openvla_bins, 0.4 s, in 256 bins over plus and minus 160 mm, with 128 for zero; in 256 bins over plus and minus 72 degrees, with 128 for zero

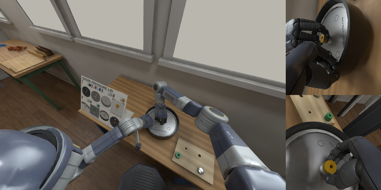R 129 171 665, 0 67 74, 9 74 -67, 26, tips 15 25 125, 24 67 126, 6 66 126, -10 40 66, -21 39 60. L 17 199 647, -12 31 94, -96 21 -20, 0, tips 15 -40 124, 24 -54 124, 5 -53 125, -10 -43 56, -22 -42 51. Base. Camera 1557, 0 -67 -74

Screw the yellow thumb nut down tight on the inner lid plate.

128 128 129 128 145 148 27 130 144 124 127 119 126 128 120 126 128 128 125 129 129 124 128 128 128 128 128 128 0 128 128 128 128 128 128 128 128 128 128 128 128 128 128 128 128 128 128
